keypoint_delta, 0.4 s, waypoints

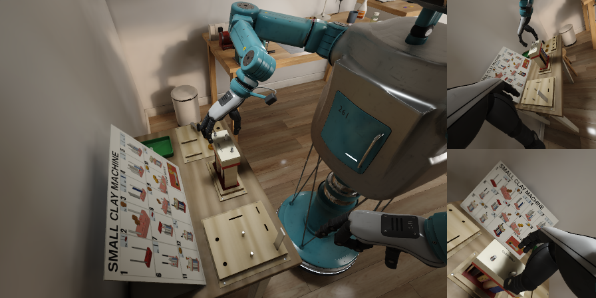R -15 452 491, 0 100 0, -95 0 -31, 67, tips 15 6 124, 24 88 126, 6 88 125. L 222 415 144, -1 100 0, 90 0 -44, 72, tips 15 12 123, 16 -105 123, 6 -44 74. Base. Camera 667, -2 72 69, 100 3 0

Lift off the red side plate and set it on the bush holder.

R501558498504500500496499497t500501500 L500500501496499501504499497t500499500i500500500m500500501 B500500500
